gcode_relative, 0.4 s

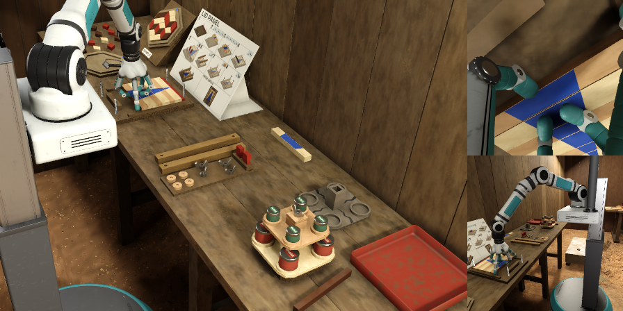R 427 530 837, 3 0 -100, 100 5 3, 33, tips 0 -25 133, 102 -33 137, 14 20 133, -15 20 133, -102 -33 138. Base. Camera -165 -1246 1827, 42 72 -56, 88 -47 5

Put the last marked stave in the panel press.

G91 G1 X-0.1 Y-0.9 Z29.6 A0.0 B0.0 C0.0 S42.4
M100 (thumb) 0.0 -4.7 -0.1
M100 (index) 9.4 -2.7 -6.4
M100 (middle) 3.1 3.9 0.0
M100 (ring) -2.9 3.8 0.0
M100 (little) -10.1 -2.9 -8.2
